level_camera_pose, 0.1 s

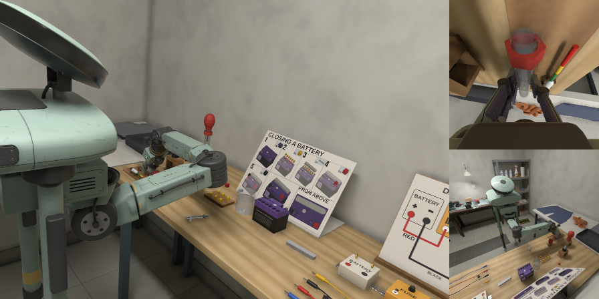R -261 609 1401, -30 81 51, -72 16 -67, 24. Base. Camera 647, 4 32 95, 99 -13 0
R435652600470581551428516433024 B500500500

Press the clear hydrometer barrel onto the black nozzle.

R435647600471581551429518432016
